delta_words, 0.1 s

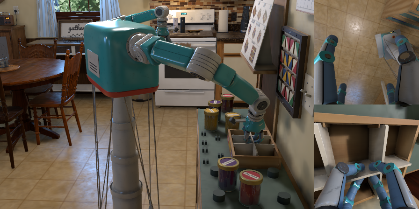R 381 621 1343, 5 93 36, 77 -27 58, 16, tips 0 -14 122, 15 0 122, 0 16 122, -15 0 122. L 25 368 2133, 0 100 0, 83 0 -55, 126, tips 0 73 123, 73 0 123, 0 -73 123, -73 0 123. Base. Camera 687, -1 32 95, 100 2 0

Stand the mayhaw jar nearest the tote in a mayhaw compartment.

R left 1 up 19 near 5 tipaway 0 open 2t500498501i502500501m500501501r500500501 L right 0 B500500500
